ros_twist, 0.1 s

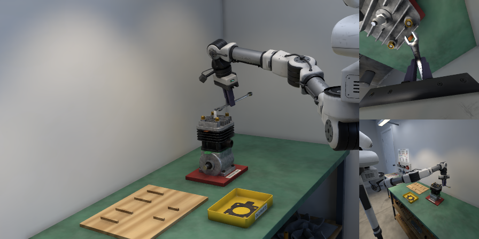R 794 -396 273, -8 -26 -96, 85 -53 8, 13. Base. Camera -61 1241 680, 54 -80 -25, -84 -55 -6

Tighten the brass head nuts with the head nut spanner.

twist: {linear: {x: -0.212, y: 0.017, z: -0.017}, angular: {x: 0.34, y: -0.13, z: -0.83}}
gripper: {position: 0.000}
cmd_vel: {linear: {x: 0.000, y: 0.000}, angular: {z: 0.00}}
